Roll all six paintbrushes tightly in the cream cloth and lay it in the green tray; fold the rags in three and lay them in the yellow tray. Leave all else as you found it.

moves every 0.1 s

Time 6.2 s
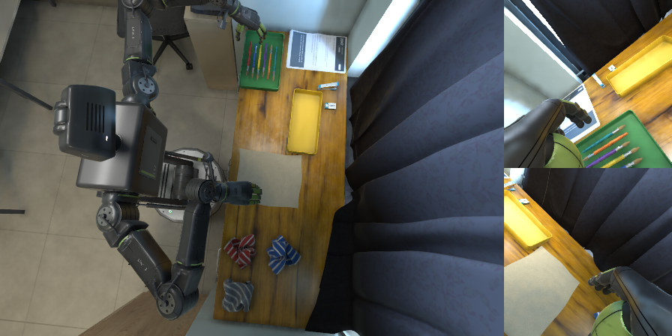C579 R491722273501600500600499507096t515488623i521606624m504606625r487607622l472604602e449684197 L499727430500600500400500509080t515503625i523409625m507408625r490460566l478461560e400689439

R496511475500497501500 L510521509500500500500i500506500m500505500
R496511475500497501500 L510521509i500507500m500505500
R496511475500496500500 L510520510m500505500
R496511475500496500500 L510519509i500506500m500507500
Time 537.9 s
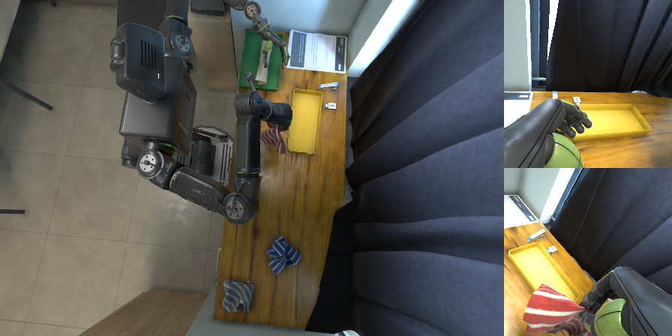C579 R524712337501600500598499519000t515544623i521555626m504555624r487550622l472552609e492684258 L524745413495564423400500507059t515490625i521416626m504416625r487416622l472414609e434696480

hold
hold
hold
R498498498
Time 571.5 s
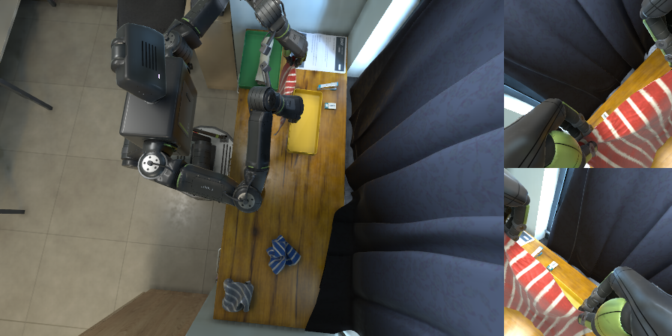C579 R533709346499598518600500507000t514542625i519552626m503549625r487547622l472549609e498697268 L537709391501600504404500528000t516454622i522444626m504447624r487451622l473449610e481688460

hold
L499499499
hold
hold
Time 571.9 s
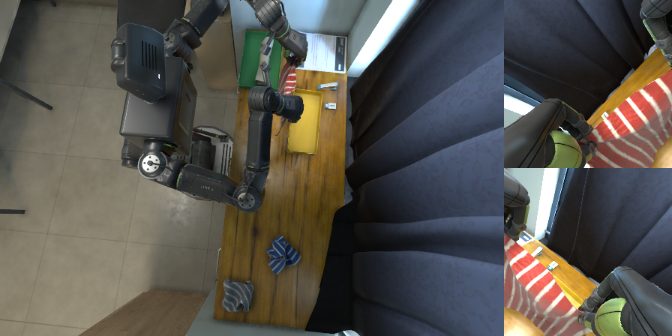C579 R533709346499598518600500507000t514542625i519552626m503549625r487547622l472549609e498697268 L537709391501600504404500528000t516454622i522444626m504447624r487451622l473449610e481688460

hold
hold
hold
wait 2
R501500498 L501499499
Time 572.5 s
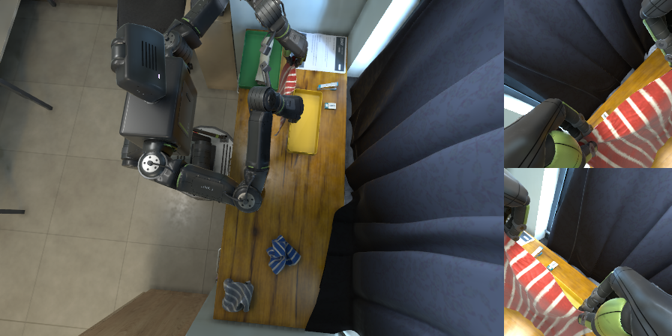C579 R533709346499598518600500507000t514542625i519552626m503549625r487547622l472549609e498697268 L537709391501600504404500528000t516454622i522444626m504447624r487451622l473449610e481688460

R504500498 L504501499
R507501498 L507502499
R509502498500501500500 L509503500
R511503497499501500500 L512504500
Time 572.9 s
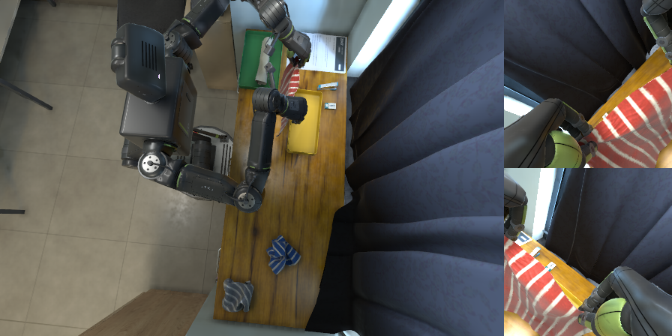C579 R537710345499598517600500506000t514542625i519552626m503549625r487547622l472549609e498697268 L541711391501600504404500528000t516454622i522444626m504447624r487451622l473449610e482689459

R514503497 L514505499500501500500
R515503497499501500500 L515505499
R515503497 L515506500
R514503497499501499500 L514506500499500500500
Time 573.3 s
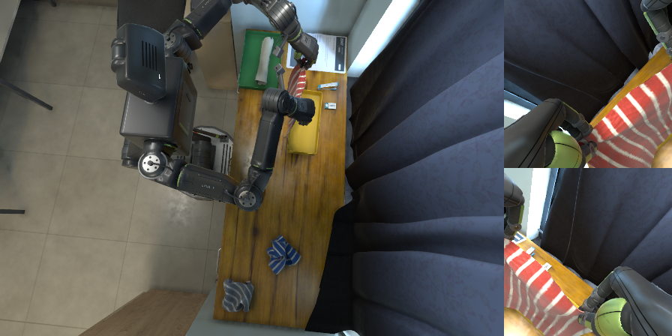C579 R544712344499599516600501505000t514542625i519552626m503549625r487547622l472549609e498697269 L548714391501600504404500529000t516454622i522444626m504447624r487451622l473449610e485690458

R514504496 L514506499
R513506497499501500500 L514507499
R513508497499501500500e501507503 L513509499
R511510497e501509502 L510512500
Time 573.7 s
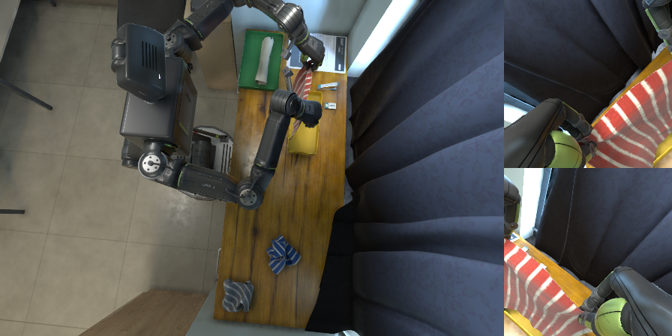C579 R550715343499599514600500504000t514542625i519552626m503549625r487547622l472549609e499699270 L554718391500600503404500529000t516454622i522444626m504447624r487451622l473449610e487692456

R508512498e501509502 L507513500
R504514499 L505514499
R502515499 L502516499
R501513498 L501513499
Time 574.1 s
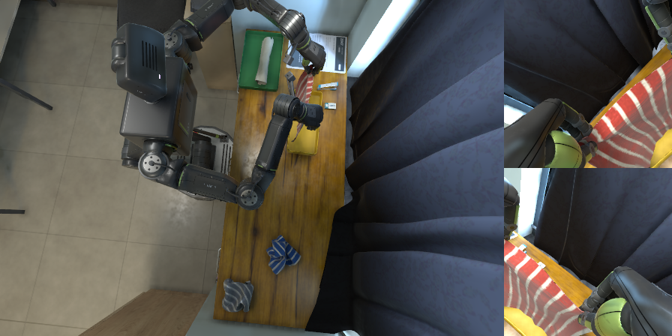C579 R552722343499599514600500504000t514542625i519552626m503549625r487547622l472549609e499703270 L556725391501600503404500529000t516454622i522444626m504447624r487451622l473449610e487695456

R500511498 L500511499
R499508499 L500508499
R499505499 L499505499
R499502499 L499502499
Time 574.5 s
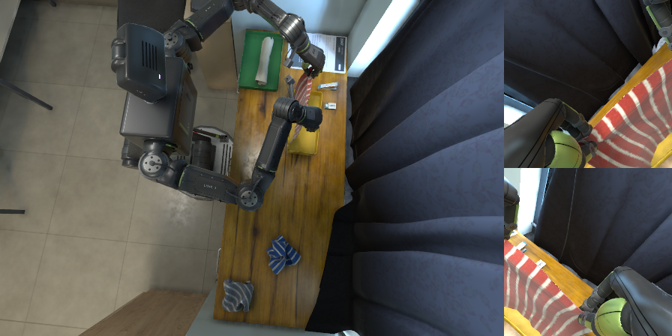C579 R552725343499599514600500504000t514542625i519552626m503549625r487547622l472549609e498705269 L557728391501600503404500529000t516454622i522444626m504447624r487451622l473449610e487697456

R499500499
hold
hold
hold
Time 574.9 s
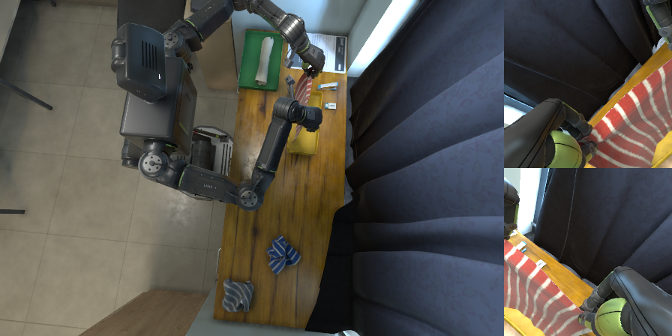C579 R552725343499599514600500504000t514542625i519552626m503549625r487547622l472549609e498705269 L557728391501600503404500529000t516454622i522444626m504447624r487451622l473449610e487697456

hold
hold
hold
R499498498
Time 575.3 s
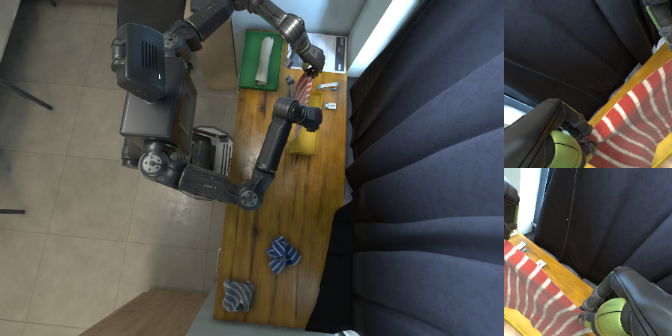C579 R552725343499599514600500504000t514542625i519552626m503549625r487547622l472549609e498705269 L557728391501600503404500529000t516454622i522444626m504447624r487451622l473449610e487697456

hold
hold
hold
hold
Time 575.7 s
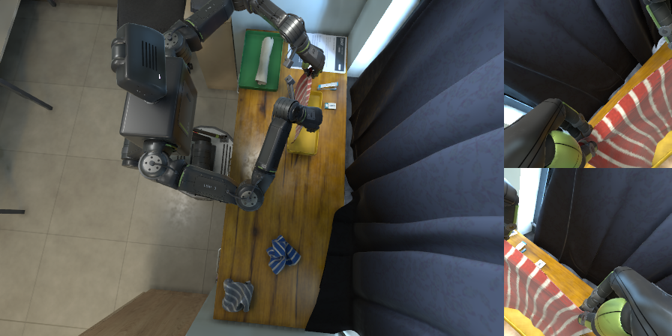C579 R553725343499599514600500504000t514542625i519552626m503549625r487547622l472549609e498705269 L557728391501600503404500529000t516454622i522444626m504447624r487451622l473449610e487697456

hold
hold
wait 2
R499500499 L500500499
R500501499 L501502498
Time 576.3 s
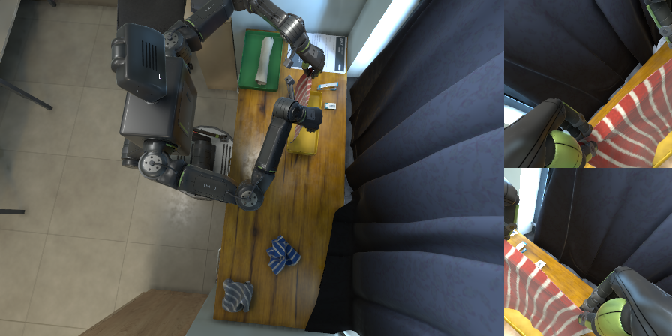C579 R553725343499599514600500504000t514542625i519552626m503549625r487547622l472549609e498705269 L557729391501600503404500529000t516454622i522444626m504447624r487451622l473449610e487697456

R502502498 L502504498501501500500
R503502497 L504506497
R505504497 L506507497
R508505497 L508507497
